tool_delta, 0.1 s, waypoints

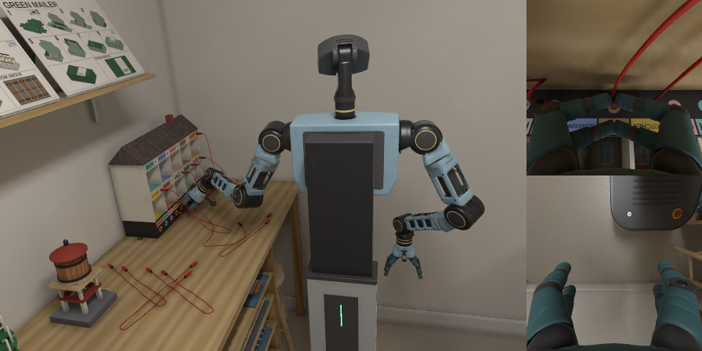R 478 1022 1438, 0 100 0, -96 0 27, 112, tips 19 -66 131, 19 66 131, -19 66 131, -19 -66 131. L -419 806 1744, -68 70 19, -27 0 -96, 2, tips 19 8 109, 19 -10 109, -19 -5 107, -19 5 107. Base. Camera 1681, -3 36 93, 100 8 0

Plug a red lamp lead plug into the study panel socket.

R500500500r500500500 L494500506500500500498t500492494i500512491m500508494r500493494 B500500500
